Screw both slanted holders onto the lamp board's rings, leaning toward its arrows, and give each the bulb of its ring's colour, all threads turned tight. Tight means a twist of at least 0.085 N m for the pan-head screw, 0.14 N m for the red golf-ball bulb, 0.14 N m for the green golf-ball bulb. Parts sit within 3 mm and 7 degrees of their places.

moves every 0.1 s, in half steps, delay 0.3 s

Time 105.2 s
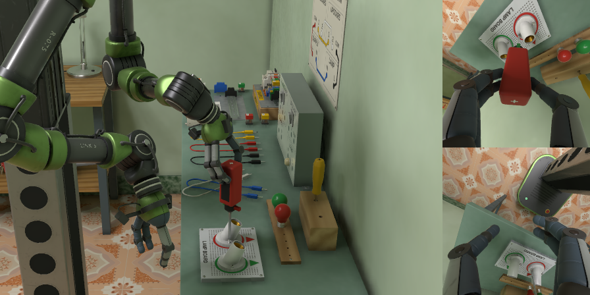C525 R461700535500600500438500578056t500463645i512536646m488536647e397608493 L504674581530592474563501578035t500526644i512473646m488473646e431633655

hold
hold
L499508504
hold
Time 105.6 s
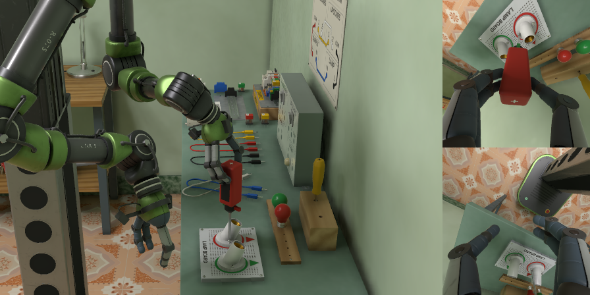C525 R462700535500600500438500578056t500463645i512536646m488536647e397608493 L504674581530592475563501578035t500526644i512474646m488474646e431633655

hold
L499508502
hold
L499508502
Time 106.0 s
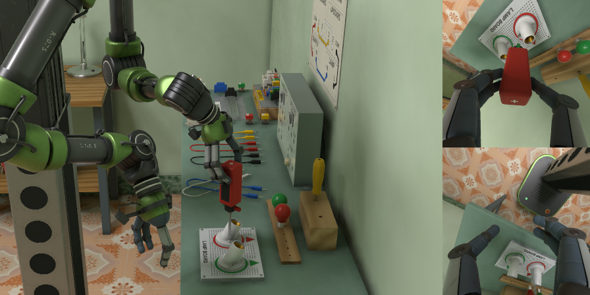C525 R462700535500600500438500578056t500463645i512536646m488536647e397608493 L504674582530592475563501578035t500526644i512474646m488474646e431633655

hold
L499508504
hold
L499510504
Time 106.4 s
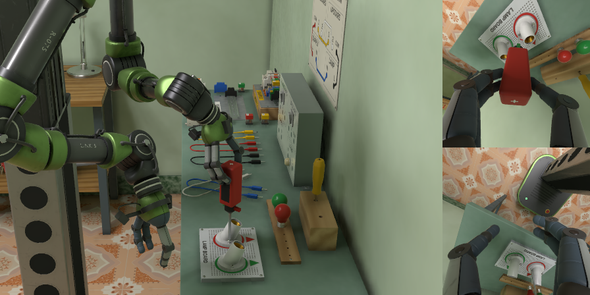C525 R462700535500600500438500578056t500463645i512536646m488536647e397608493 L504674581530592475563501578035t500526644i512474646m488474646e431633655

hold
hold
hold
hold
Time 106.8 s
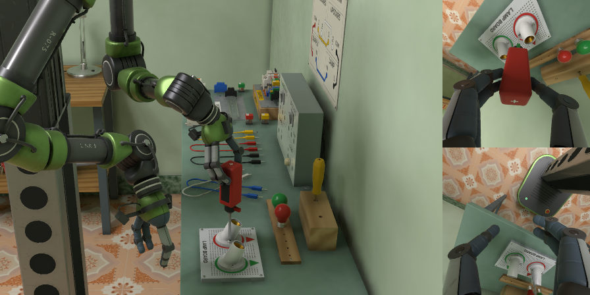C525 R462700535500600500438500578056t500463645i512536646m488536647e397607493 L504674582530592474563501578035t500526644i512474646m488474646e431633655

hold
hold
L499508502
hold
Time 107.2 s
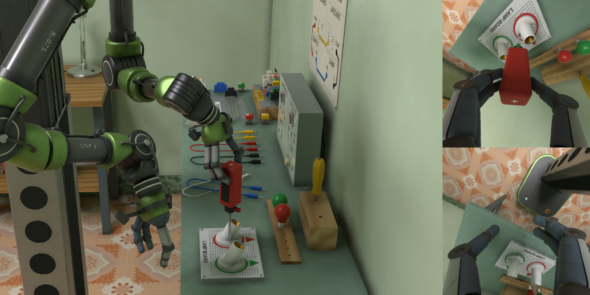C525 R462700535500600500438500578056t500463645i512536646m488536647e397608493 L504675582530592474563501578035t500526644i512474646m488474646e431633655

L499508502
hold
hold
L499508504
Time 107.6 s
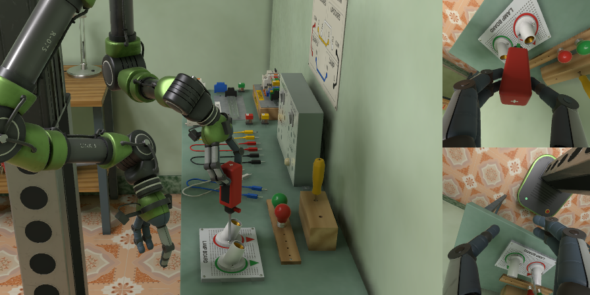C525 R462700535500600500438500578056t500463645i512536646m488536647e397608493 L504675582530592475563501578035t500526644i512474646m488474646e431633655

hold
L499508504
hold
L499510502
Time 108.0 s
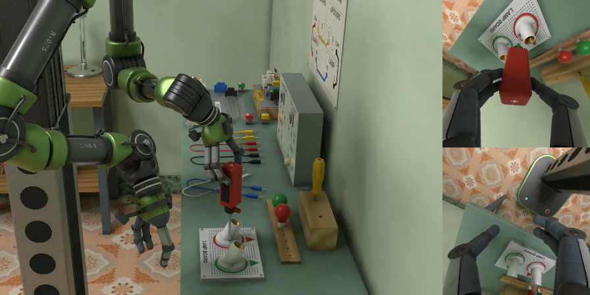C525 R462700535500600500438500578056t500463645i512536646m488536647e397608493 L504675582530592475563501578035t500526644i512474646m488474646e431633655

hold
hold
hold
hold
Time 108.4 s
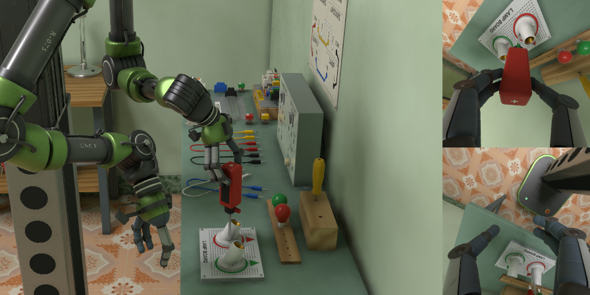C525 R462700535500600500438500578056t500463645i512536646m488536647e397607493 L504675582530592474563501578035t500526644i512474646m488474646e431633655

hold
hold
L499508504
Lt500472489i500527490m500526490
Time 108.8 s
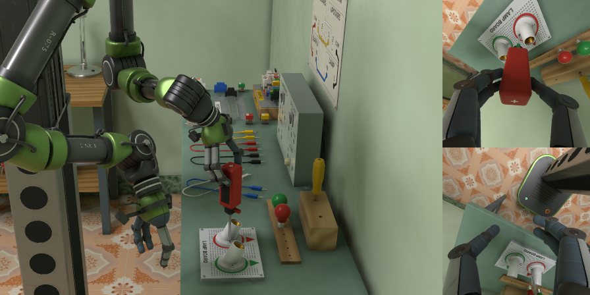C525 R462700535500600500438500578056t500463645i512536646m488536647e397608493 L504675582530592475563501578035t500526644i512473646m488474646e431633655

hold
L499510502502502501500
hold
hold
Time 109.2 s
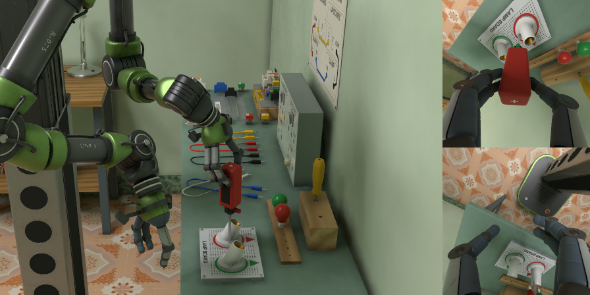C525 R461700535500600500438500578056t500463645i512536646m488536647e397608493 L504675582531592475562501579035t500526644i512473647m488474646e431633655

hold
hold
hold
hold
hold
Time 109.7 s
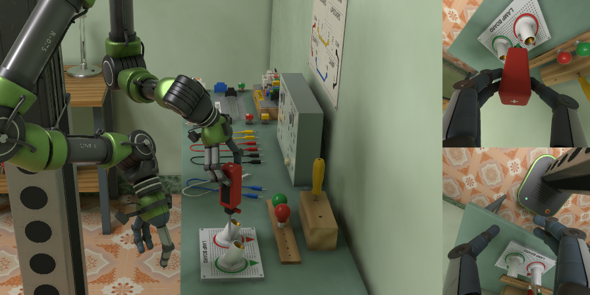C525 R461700535500600500438500578056t500463645i512536646m488536647e397608493 L504675581531592475562501579035t500526644i512473646m488474646e431633654

hold
L499506504500498500500
L499500504500494500500
L499494504502494501500
L499488502502496501500
L495476502
L485464505
